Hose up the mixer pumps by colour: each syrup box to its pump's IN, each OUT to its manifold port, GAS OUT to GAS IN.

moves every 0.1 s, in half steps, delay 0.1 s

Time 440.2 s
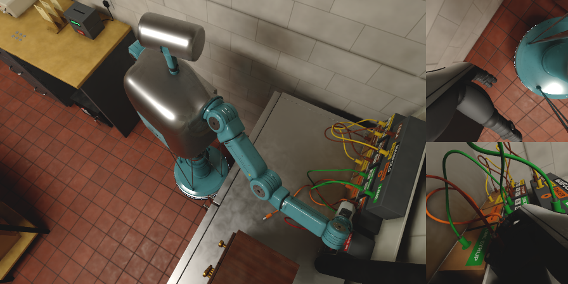C567 R615766279540591491551486585003t519533606i524558607m507545563e536742306 L424906458450566444466425443096t515512623i521394624m504394625e415789460

R508500496t501522487i499481486
R512498497
R518498493t503523487i503478484
R518498489
R518496486
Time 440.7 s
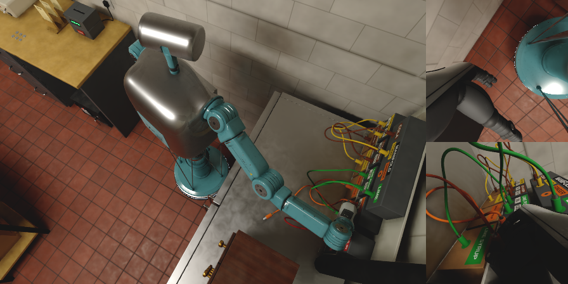C567 R616766279539592492551486585002t519535605i518558607m507545563e538739306 L424906459450566444465425443096t515512623i521394624m504394625e415789460

R522496484t501522486i505478484
R525496484
R525496484
hold
hold
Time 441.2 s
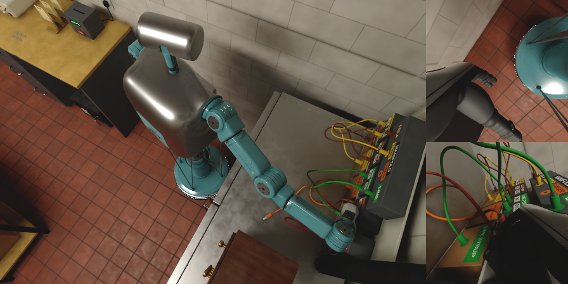C567 R617766278539592492551486585001t522535604i519559608m507545563e540735306 L424906459450566444465425443096t515512623i521394624m504394625e415789460

hold
hold
hold
R508498496500502500500t499520489i505478485
R500500500500500500500t499515493i503483490
